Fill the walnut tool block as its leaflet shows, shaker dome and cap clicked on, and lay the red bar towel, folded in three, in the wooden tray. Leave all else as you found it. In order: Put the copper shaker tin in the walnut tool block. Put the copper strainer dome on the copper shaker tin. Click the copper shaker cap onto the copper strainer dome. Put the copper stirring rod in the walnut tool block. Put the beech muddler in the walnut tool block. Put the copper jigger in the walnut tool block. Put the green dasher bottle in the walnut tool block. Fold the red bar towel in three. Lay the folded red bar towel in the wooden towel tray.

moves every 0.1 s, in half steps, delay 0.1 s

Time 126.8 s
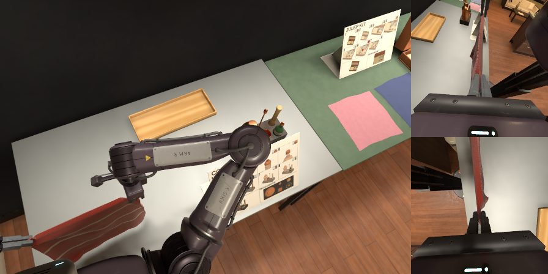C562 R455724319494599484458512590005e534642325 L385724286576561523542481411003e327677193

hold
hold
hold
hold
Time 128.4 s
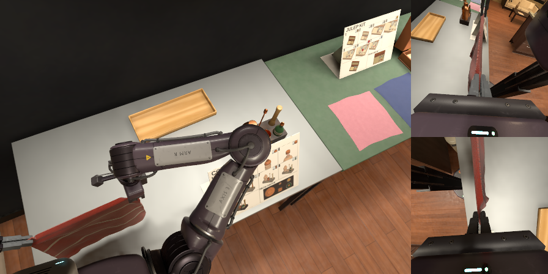C562 R455724319494598484458512590005e534642325 L385724286576561522541481411003e327677192

hold
hold
hold
hold
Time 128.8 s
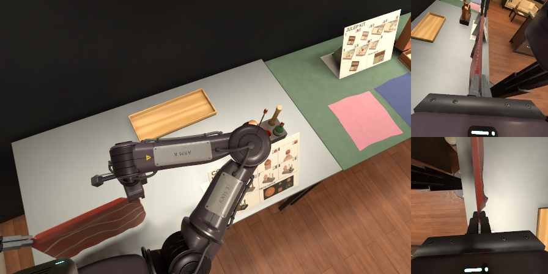C562 R456724319494598484458512590005e534642325 L385724286576561522541481411003e327677192

hold
hold
hold
hold
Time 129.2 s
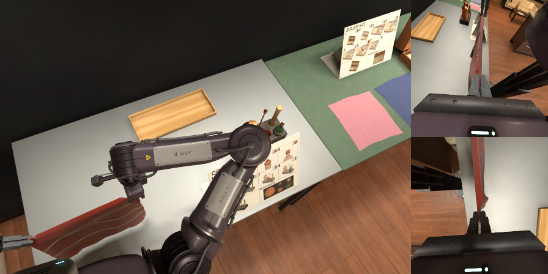C562 R456724319494598484458512590005e534642325 L385724286576561522541481411003e327677192

hold
hold
hold
hold
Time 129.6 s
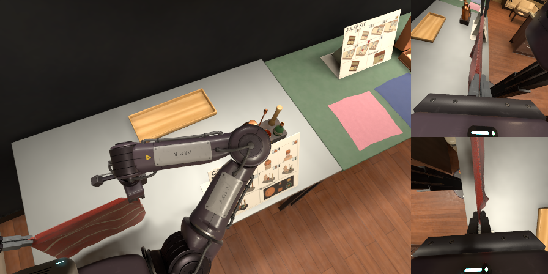C562 R456724319494598484458512590005e534642325 L385724286576561522541481411003e327677192

hold
hold
hold
hold
